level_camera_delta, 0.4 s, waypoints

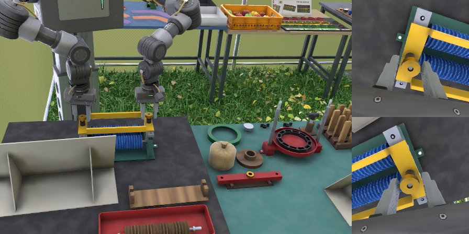R -309 795 1194, 0 100 0, -100 0 0, 38. L -52 795 1240, 0 100 0, -97 0 -23, 38. Base. Camera 957, 4 54 84, 100 -7 0

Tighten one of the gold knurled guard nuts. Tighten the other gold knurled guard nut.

R500500500500400500500 L501500500500400500500 B500500500
